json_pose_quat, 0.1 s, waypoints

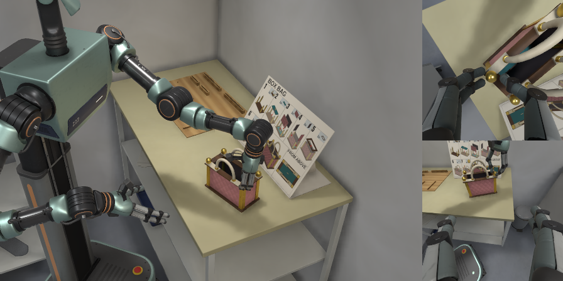R 412 -153 216, 50 71 -50, 82 -58 -1, 126, tips 0 -75 146, 12 74 147, -12 74 147. L 626 116 144, -17 8 -98, -34 93 13, 25, tips 0 22 146, 12 -21 147, -12 -20 146. Base. Camera 922 -1027 1251, -27 74 -62, 94 35 1
{"right": {"position": [0.412, -0.153, 0.216], "rotation": [0.232, -0.770, -0.396, -0.443], "gripper": 0.126, "thumb": [0.000, -0.075, 0.146], "index": [0.012, 0.074, 0.147], "middle": [-0.012, 0.074, 0.147]}, "left": {"position": [0.626, 0.116, 0.144], "rotation": [0.077, 0.178, -0.980, -0.054], "gripper": 0.025, "thumb": [0.000, 0.022, 0.146], "index": [0.012, -0.021, 0.147], "middle": [-0.012, -0.020, 0.146]}, "base": [0.000, 0.000, 0.000]}

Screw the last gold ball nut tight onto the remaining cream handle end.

{"right": {"position": [0.411, -0.152, 0.217], "rotation": [0.231, -0.770, -0.396, -0.443]}, "left": {"position": [0.625, 0.116, 0.146], "rotation": [0.057, 0.501, -0.860, -0.079], "thumb": [0.000, 0.021, 0.146], "middle": [-0.012, -0.021, 0.146]}, "base": [-0.001, -0.001, 0.000]}
